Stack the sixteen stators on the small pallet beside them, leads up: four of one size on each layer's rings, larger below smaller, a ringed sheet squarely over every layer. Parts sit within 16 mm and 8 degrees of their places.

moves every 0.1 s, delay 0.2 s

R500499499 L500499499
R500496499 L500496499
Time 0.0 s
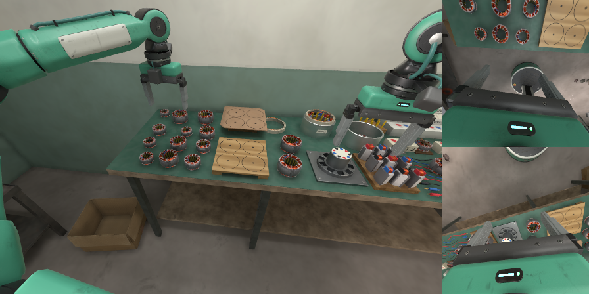C539 R582564328500600500403500526110e642523258 L456565384500600501597500474110e386524324 E515539

R500489499e499491502 L500489499e502491502
R500482498e500482502 L500481498e502482502
R500479498e500478502 L500478498e501478502
R500482498e500482502 L499481498e502482502
R500488499e499489502 L500488499e502488502
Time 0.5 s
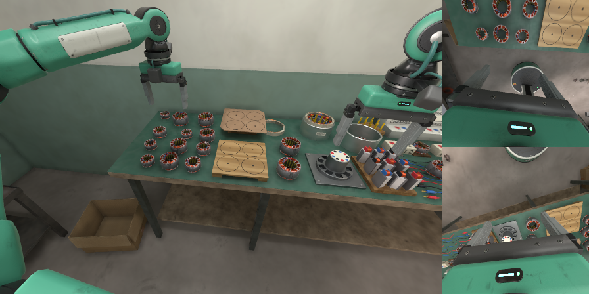C539 R582564327500600500403500526110e642523258 L456565384500600501597500474110e386524324 E515539

hold
hold
hold
hold
hold
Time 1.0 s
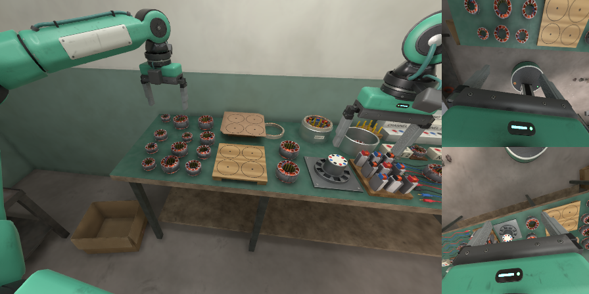C539 R582565328500600500403500526110e642523258 L456565384500600501597500474110e386524324 E515539

B504500501
B511501503
L500500501 B519503504
B527504506
B534504508
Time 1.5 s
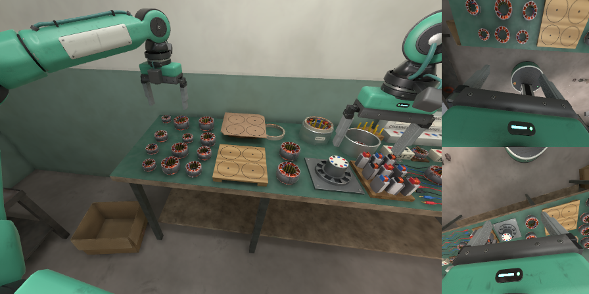C538 R582564328500600500403500525110e642523258 L456564385500600501597500474110e386524325 E515539

B540505510
B545506510
B550506511
B554507513
B555507513
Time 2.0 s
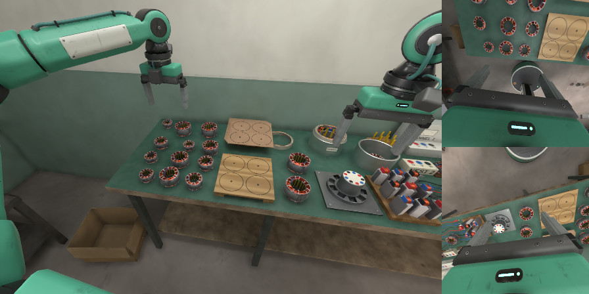C538 R582565328500600500403500526110e642523259 L456565385500600501597500474110e386524325 E515539

B555507513
B555507513
B554507513
B551507512
B545506510
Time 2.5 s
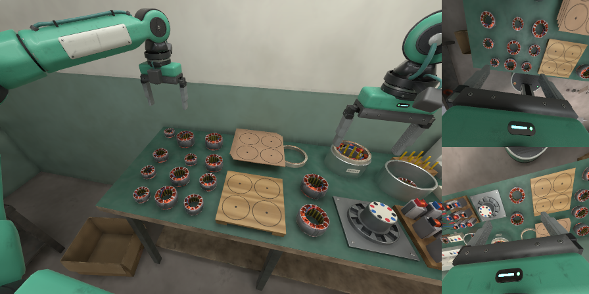C539 R582565327500600500403500526110e642523255 L456565384500600501597500474110e386524322 E515539

B540505509
B535504508
R500498497 B528504507
B519503505
B511501503
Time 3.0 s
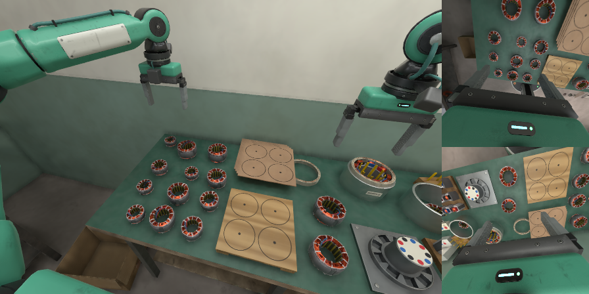C539 R582565327500600500403500526110e642523256 L456565384500600501597500474110e386524322 E515539

hold
hold
hold
hold
hold
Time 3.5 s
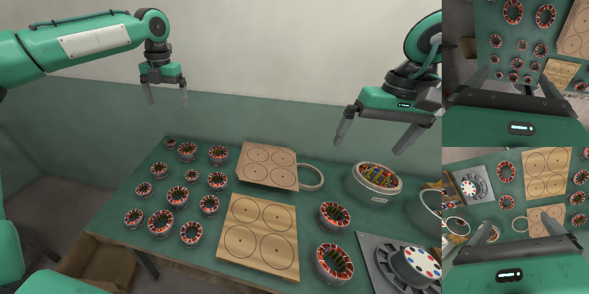C539 R582564327500600500403500526110e642523258 L456564384500600501597500474110e385524324 E515539

L500500500 E496502
E476509
R500498497 E445520
E416530
E402536
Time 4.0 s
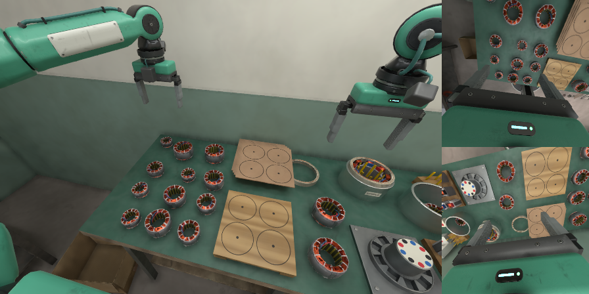C541 R573564335500600500401500517110e639522271 L443564380500600501598500483110e378523314 E509541

E408534
E435524
hold
hold
hold
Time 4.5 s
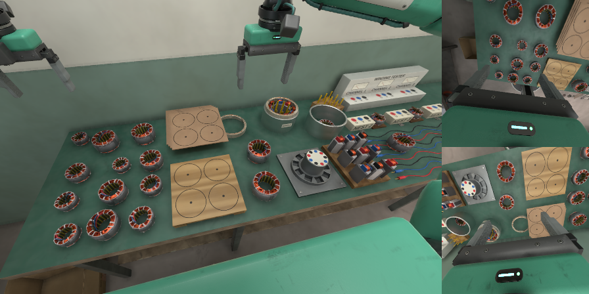C549 R524561357500600500403500476110e610519325 L387561347500600501597500523110e354520261 E486549

hold
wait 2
R504517503 L496513506501501500500
R507535507500499500500 L491528515502503500500
R509547510500498500500 L489539521504505500500
R510550511500497500500e508521503 L488543524507507499500e497519508
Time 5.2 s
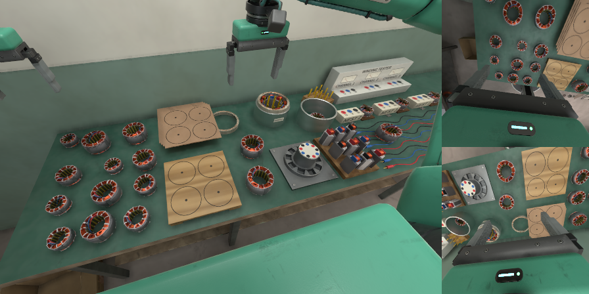C550 R521563359500600500404500473110e608520329 L383563345500600501597500525110e353521258 E484550

R511552510500497500500e507521503 L487544523508508499500e497520506
R510551509501497500500e506523504 L487542522509509500500e497522507
R510551510501497501500e505524504 L488543523509509501500e498523508
R511552510500496501500e503523504 L488544524508509501500e500523510
R511553511500496500500e501523504 L487544524508509501500e501522512
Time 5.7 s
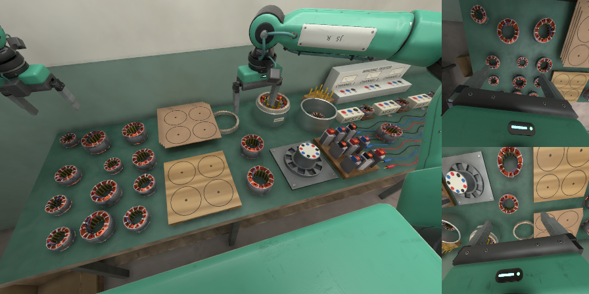C550 R526591365500600500405500469110e613532331 L376586358502599513599497512110e351532261 E484550

R510552511500497500500e499522505 L487544524509509501500e502523512
R509549509501498500500 L487544524509509501500e503524513
R508545507501498500500 L488544523508508501500
R505537504 L489541520507506501500
R502528501 L491538517506505501500
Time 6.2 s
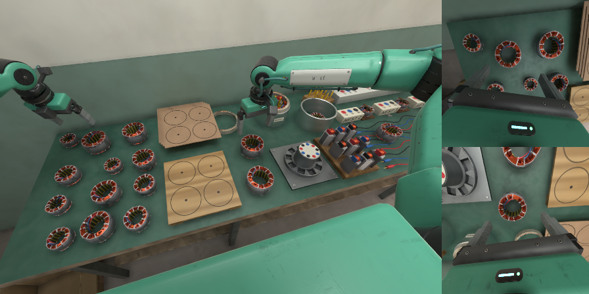C550 R532620370500600500407500463110e614544332 L368611372504596527600498494110e351544266 E484550

R501514500 L495531510
L498525503
L500513500
hold
R500499499
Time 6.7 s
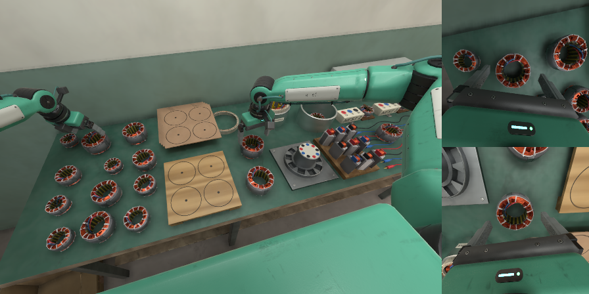C550 R533633372500600500408500462110e613550333 L364631380505594533599499487110e353556271 E484550

hold
hold
hold
L501498498
R501498498
L501498498
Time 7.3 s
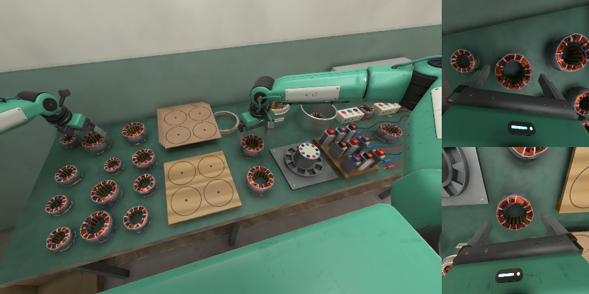C550 R533633372500600500408500462110e613550333 L364632380505594534599500487110e353556271 E484550

hold
hold
hold
R501509500
R502519500
R502527499
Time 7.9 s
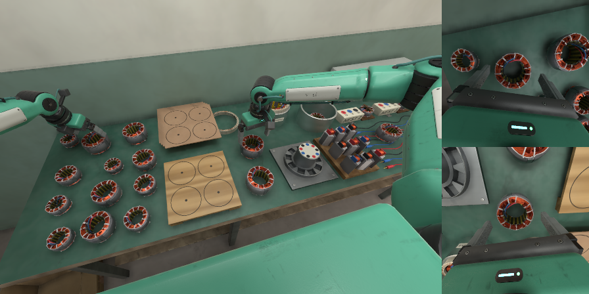C550 R533633372500600500408500462110e613551333 L364632379505594534599500487110e353556271 E484550

R501530499
R500528499
R500522499e494508504
R500514499 Le501499503
R500507500
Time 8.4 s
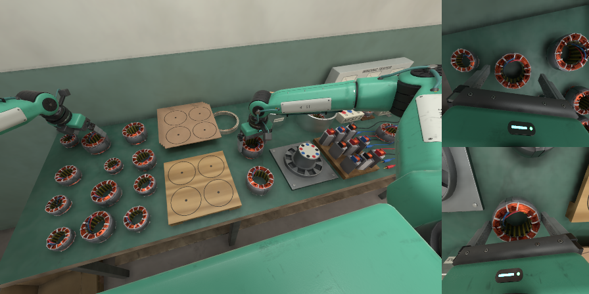C550 R534647372500600500408500462110e611556335 L364632379505594534599500487110e353556271 E484550

hold
R501500499
R501499499500500500460
R500499499500500500460
R501499500500500500460
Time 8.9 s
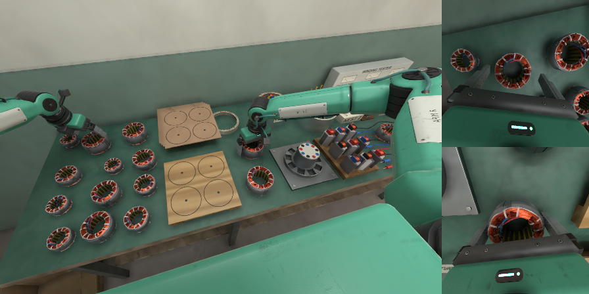C550 R534651372500600500408500462110e610558335 L364632379505594534599500487110e353556271 E484550

R501499500500500500490
R500497499500500500490
R499487498500500500490
R495475496
R483466491
R472462483
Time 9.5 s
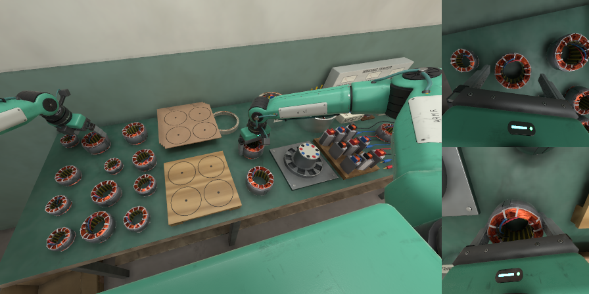C550 R534651371500600499408500462099e610557335 L364632379505594534599500487110e353556270 E484550

R464470478
R460480477e473491514
R458487475e467496516 Le501503504
R458487475e466497515 Le501503503
R459487474e464497514 Le501503503
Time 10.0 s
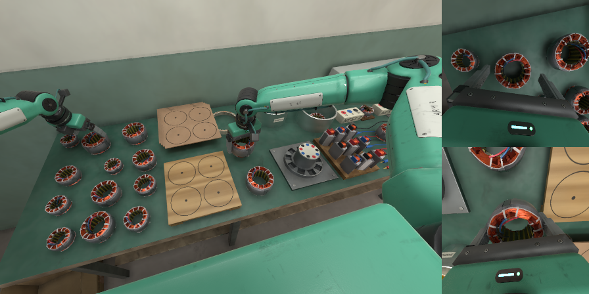C550 R516638362500600500408500462099e600552341 L364632379505594534599500487110e353556270 E484550

R460488475e465495512
R465491478 Le502499504
R471495481
R481501487
R490507492
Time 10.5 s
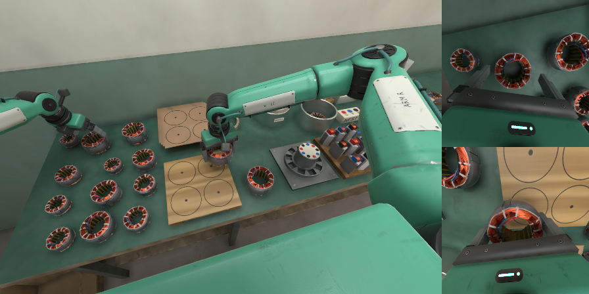C550 R497635350500600500408500462099e585550346 L365632379505594534599499487110e353556270 E484550

R497504497
hold
hold
R501494499
R501496499 L500500499
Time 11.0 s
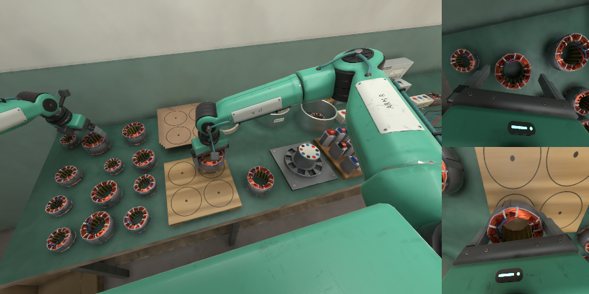C550 R490639347500600500408500462099e578553348 L365632379505594534599500487110e353556270 E484550

R501501499 L500507501
R502507499 L499516502501500501500
R502507499 L499524501
R501504499 L500528500
R500500499 L501525499
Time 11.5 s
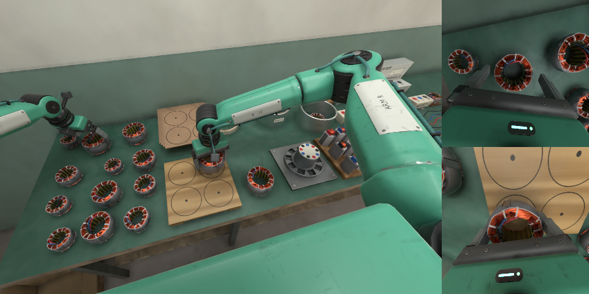C550 R491641347500600500408500462099e578554348 L364636380504594534599500487110e354558272 E484550

R501501499500500500511 L501520498e506511508
R501499499 L501513498e505507507
L500506499
hold
L501499500
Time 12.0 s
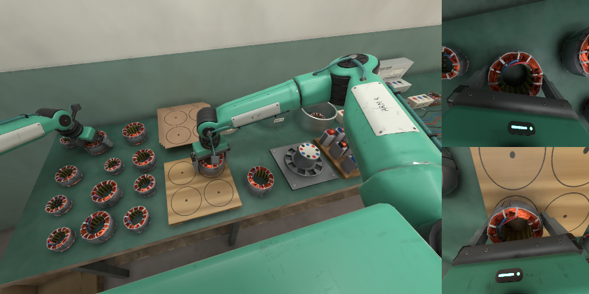C550 R491643347500600500408500462110e578556348 L364648381504594534599500487110e356563274 E484550

hold
L501498499500501500460
L501498499500501500460
L501499499500500500460
L501498499500500500490
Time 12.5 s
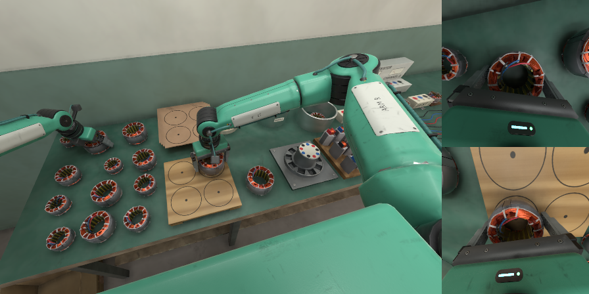C550 R491643347500600500408500462110e578556348 L364649381504594534599500486100e356564274 E484550

R501491499 L501491499500500500490
R501476499 L503478498500500500490
R501463498 L509461496
R503458497e503478498 L519448493501501500500e494474493
R508462496e508479497 L531447488501502500500e496474492
